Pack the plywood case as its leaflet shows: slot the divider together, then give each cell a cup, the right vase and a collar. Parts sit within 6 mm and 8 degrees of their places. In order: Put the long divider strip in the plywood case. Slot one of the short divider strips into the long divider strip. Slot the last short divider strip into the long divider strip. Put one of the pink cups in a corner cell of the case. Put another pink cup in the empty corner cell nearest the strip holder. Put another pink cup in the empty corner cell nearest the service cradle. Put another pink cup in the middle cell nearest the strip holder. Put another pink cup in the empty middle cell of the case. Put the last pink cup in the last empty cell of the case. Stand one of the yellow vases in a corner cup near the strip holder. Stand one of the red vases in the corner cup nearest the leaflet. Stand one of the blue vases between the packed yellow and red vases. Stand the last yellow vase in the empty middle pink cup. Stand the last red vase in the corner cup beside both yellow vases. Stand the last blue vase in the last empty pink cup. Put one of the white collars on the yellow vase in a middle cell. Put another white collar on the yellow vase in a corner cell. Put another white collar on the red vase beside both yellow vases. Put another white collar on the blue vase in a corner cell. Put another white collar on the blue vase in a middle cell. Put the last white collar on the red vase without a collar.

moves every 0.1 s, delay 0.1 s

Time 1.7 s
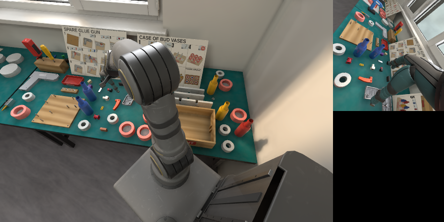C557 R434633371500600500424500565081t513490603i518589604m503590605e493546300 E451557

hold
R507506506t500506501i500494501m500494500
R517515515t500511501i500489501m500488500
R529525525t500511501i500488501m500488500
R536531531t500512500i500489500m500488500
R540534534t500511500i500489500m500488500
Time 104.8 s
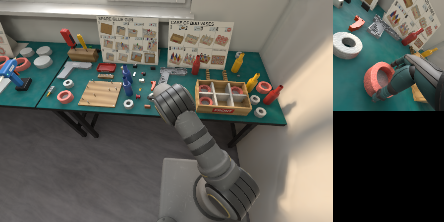C557 R504684383500600500547500588053t512496605i513586605m505537558e506579307 E504557

hold
hold
R501487500m500500498
R501473500
R501455500
R504447502500501500500
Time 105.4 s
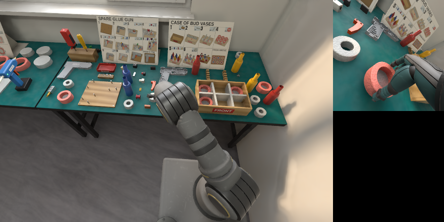C557 R504676383500600500547500588052t512497605i513586605m505537555e509574305 E504557

R516451510500503500500
R531463519499506500500
R547477527499507500500
R556487530499508500500
R561493530500508500500
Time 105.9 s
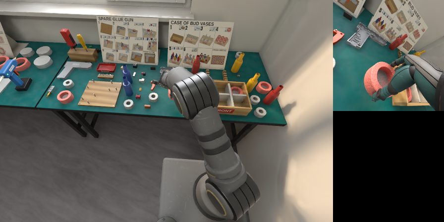C557 R517661391500600500554500584052t512497605i513586605m505537555e519567306 E504557

R563495528500507500500e530507518
R565496525501507500500e531507517
R566495522501507500500
R567495519501507500500
R567496516500508500500
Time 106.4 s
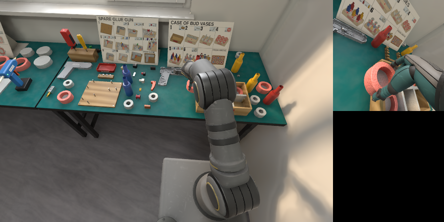C557 R545660402500600500563500578052t512497605i513586605m505537555e532571313 E504557

R568495513500508500500
R568496510500508500500
R569495507501507500500
R567498504500507500500
R556508503500507500500
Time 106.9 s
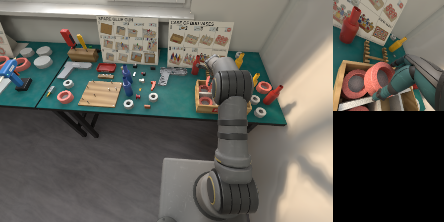C557 R574658406500600500571500570052t512497605i513586605m505537555e546575317 E504557

R541519501500507500500
R523519500
hold
hold
hold
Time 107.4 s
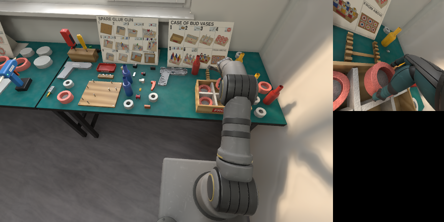C557 R584663407500600500575501566052t512497605i513586605m505537555e550580320 E504557

R500500500
Rt501506501i500493502m500501499
R499503500501500499500
R499506499
R498509500
R500509500
R500509501
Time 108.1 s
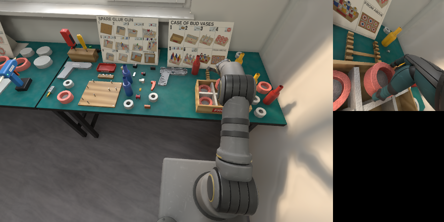C557 R584666407501600500575499566053t513496605i513585605m505538554e549582320 E504557

R500508500
R500506500
hold
hold
hold
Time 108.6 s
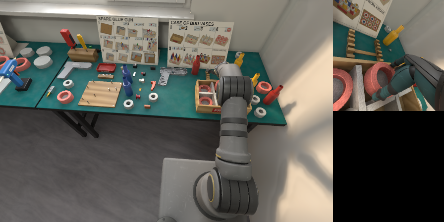C557 R584668407501600501575499566053t513496605i513585605m505538554e549583321 E504557

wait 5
R500508499
R501517499499500499500
R501527500
R501530500
R500527500
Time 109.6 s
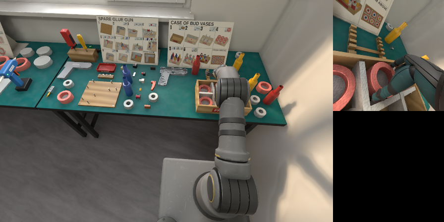C557 R584676407501600499575499566053t513496605i513585605m505538554e548588323 E504557

R500520499
R500511500
R501505500
hold
hold
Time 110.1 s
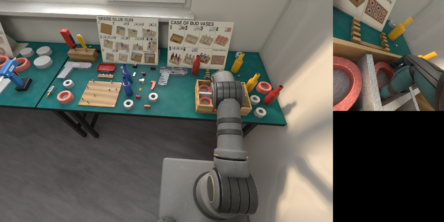C557 R584681407502600500575499566053t513496605i513585605m505538554e548592324 E504557

hold
Rt499505501i500496501
Rt500502500i500499500
Rt500499500i500501500
hold
Rt500499500i500503499
Rt500499500i500503499
Rt500498500i500503499
Ri500503499
hold
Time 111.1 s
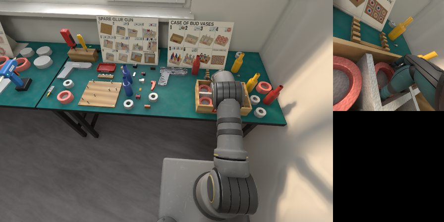C557 R584681407502600500575499566058t513492604i513588604m505538554e548592324 E504557

Rt500498500i500501500m500499503
Rm500499504
Rm500500505
Rt500499500m500500505
hold
